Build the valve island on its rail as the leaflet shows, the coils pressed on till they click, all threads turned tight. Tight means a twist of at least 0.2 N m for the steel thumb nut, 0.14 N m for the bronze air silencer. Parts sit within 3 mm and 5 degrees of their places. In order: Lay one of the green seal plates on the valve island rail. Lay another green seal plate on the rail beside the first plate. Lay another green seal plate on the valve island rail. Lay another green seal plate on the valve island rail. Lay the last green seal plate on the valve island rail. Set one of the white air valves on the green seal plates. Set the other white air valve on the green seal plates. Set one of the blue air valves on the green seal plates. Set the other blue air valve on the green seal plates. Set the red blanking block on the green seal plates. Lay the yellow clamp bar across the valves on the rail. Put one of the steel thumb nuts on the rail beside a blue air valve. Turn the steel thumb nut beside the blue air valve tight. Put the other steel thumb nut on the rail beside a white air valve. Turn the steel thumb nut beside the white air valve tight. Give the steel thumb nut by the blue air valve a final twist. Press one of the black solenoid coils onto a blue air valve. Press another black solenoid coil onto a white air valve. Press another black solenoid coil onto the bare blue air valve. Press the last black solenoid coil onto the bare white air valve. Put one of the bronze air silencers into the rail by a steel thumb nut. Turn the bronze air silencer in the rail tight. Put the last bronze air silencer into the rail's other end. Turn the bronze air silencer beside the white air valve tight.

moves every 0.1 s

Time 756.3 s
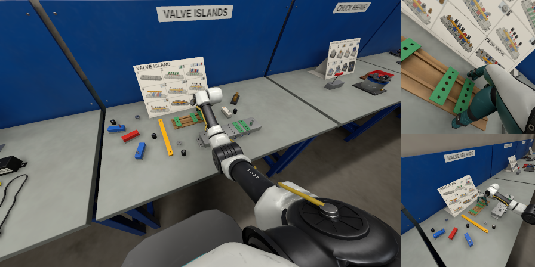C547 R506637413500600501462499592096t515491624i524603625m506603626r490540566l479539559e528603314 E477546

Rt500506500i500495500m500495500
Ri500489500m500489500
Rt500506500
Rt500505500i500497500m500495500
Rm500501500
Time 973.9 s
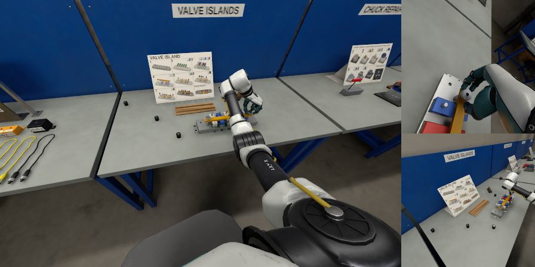C547 R574619400501600500600499508028t507525623i526565624m503572625r490542558l478541552e546594320 E477546

Rt508495502i497514501m503501500r500498507l501498506
R499499499500497500500t505499501i498504501r500500504l501499502
R498499501500480500500t503501501i498498501r500500504l500500502
R499499500500462500500i500496500l500500502
R501498498500453500500i500498500r500500502
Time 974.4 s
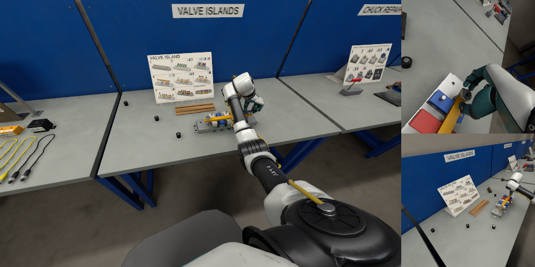C547 R574619401501600500590500544033t514523625i524571626m506571626r490541564l478540557e551600316 E477546

R500497497500452501500t501500500r500500502
R500497498500452501500l500500502
R499498499500455500500r500499501
R498498499501472500500
R498497499501490501500
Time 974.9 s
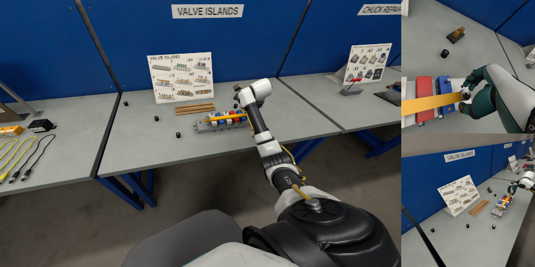C547 R573619401501600500541499591033t515523624i524571626m506571626r490540566l478540559e571606306 E477546

hold
hold
Rt500505500i500494500m500495500
hold
Rt500505500i500494500m500494500
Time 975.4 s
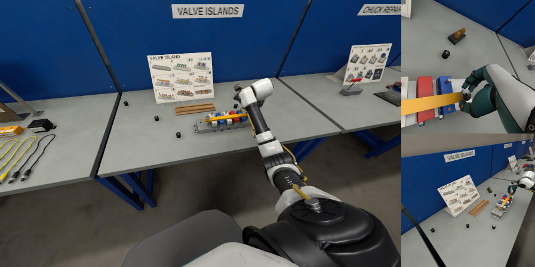C547 R573619401500600500541500591024t515527624i524566626m506567626r490540566l478540559e572606306 E477546

Rt500505500i500494500m500494500
Rt500505500i500494500m500494500
Rt500499500i500493500m500494500
Rt501508498i499495498m500496498
Rt502523492i498489496m500490495r500500498l501500498
Rt504536485i497484493m499485492r500500497
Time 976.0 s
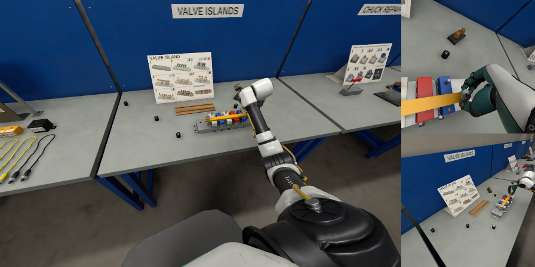C547 R573619401500600500541500591018t515529625i524561626m506561625r490540566l478540559e572606306 E477546

R499498498t505538482i497482492m499484491l501500497
R499498499500502500500i496480492m499482491r500500497
R499498499500512500500t506534485i496482493m499484492r500500497l500500498
R499498499500522500500t505527490i497486495m499488495l500500498
R499498499500528500500t507530488i497484494m499485493r500500497l500501498
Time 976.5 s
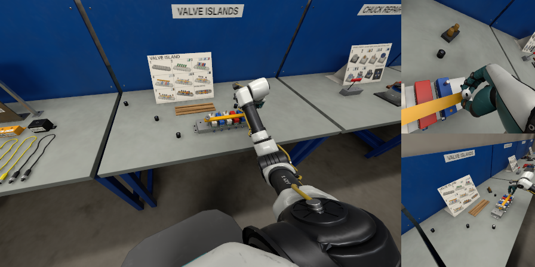C547 R573619401500600500555500583016t512530624i524560625m505562625r491540561l479540555e567606308 E477546

R500498498500529499500t509534485i496483493m500483491l500501498
R501498498500529499500t509537483i496483493m499480490r500500497l500501498
R501498497500529500500r499501498l500501498
R501498497500529500500t512536483m499478489l500501498
R501497497499529499500m502480490r500501499
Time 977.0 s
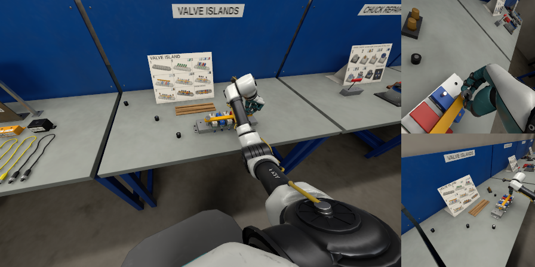C547 R573619401500600501590500544012t508533623i525557625m505562625r490541558l478541552e553602315 E477546

R501497497499530499500
R501497497500528500500t517535483i495484493m496478489r500501499
R500497497500517500500
Rt520535483r499501499
Rt521535483i494483492r500502499
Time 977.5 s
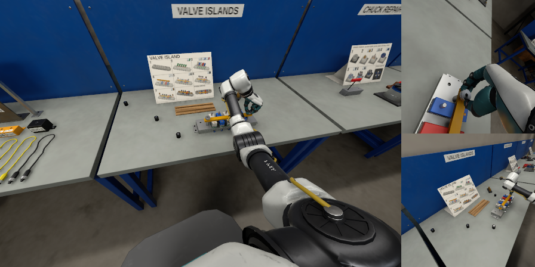C547 R573619401500600500600500509012t506533623i526558625m510562625r490542557l478542551e546595320 E477546

Rt522536483i494482492
R499497498500501500500t516528489i496486494m496483491r500501500
Rt507510498i501493498m498494498r500499500
Rt500499500i502500500m501501500
Rt500497500i502502500m502504500
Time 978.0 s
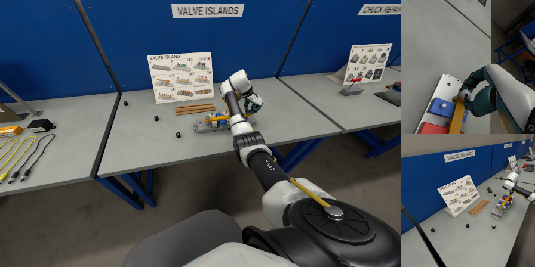C547 R573619401501600500600499509014t506532623i525560625m509563626r490542556l478542551e545595321 E477546

Rt500495500i501504500m501505500
Rt505486500i501515499m500514499r500500503l500498504
Rt507489501i498516499m498511500r500499503l500499503
Rt507493501i498510500m497506500r500498507l501498504
Rt505499501i498501500r500499505l501499504
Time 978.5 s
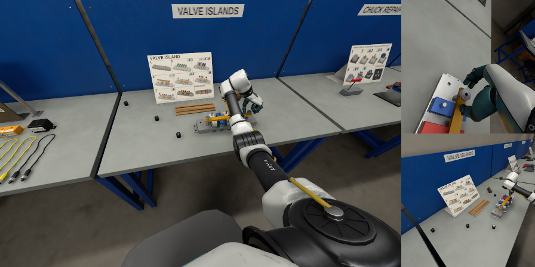C547 R573619401500600500600500508042t512519624i525576625m508576625r490541560l478540555e546594321 E477546

Rm499499500l501499504
R500496499r500500502l500500503
R500487499r500500502
R500477498r500500502l500500501
R499472498
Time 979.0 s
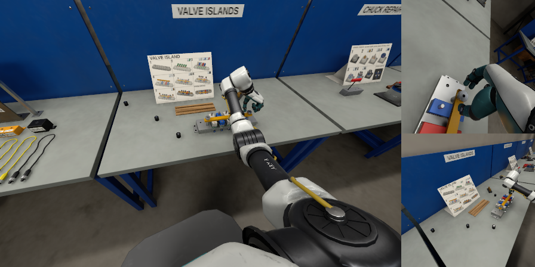C547 R573614401500600500600500509040t515519625i524574625m507575625r490540565l479539559e545592322 E477546

R499475498
R500484498
hold
hold
hold
hold
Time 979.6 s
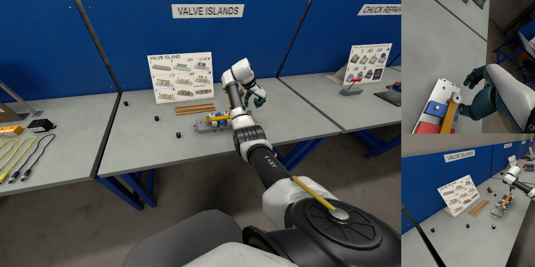C547 R573608401500600500600500508040t515519625i524574625m507575625r490540566l479539559e545590323 E477546

B503502506
B509505517
B516509529
B522513541
B527516550
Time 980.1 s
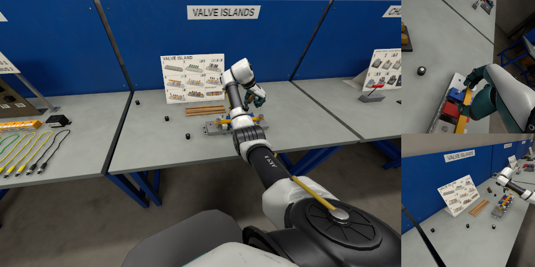C547 R573608401500600500600500509040t515519625i524574625m507575625r490540566l479539559e544590324 E477546

B532519559
B536522567
B538523572
B540525576
B540525577
